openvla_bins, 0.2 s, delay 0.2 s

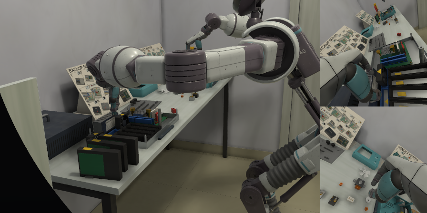R 212 -308 2074, 4 96 29, -92 -8 39, 2, tips 21 42 153, 24 74 155, 9 54 93. L -196 11 1430, 5 94 33, 1 33 -95, 33, tips 22 -21 153, 21 -94 155, 9 -54 92. Base. Camera 1325, -4 -96 -29

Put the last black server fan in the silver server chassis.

128 128 128 128 128 128 4 128 128 128 128 128 128 128 128 128 123 132 113 127 100 118 63 128 127 128 128 129 128 128 128 128 128 128 128
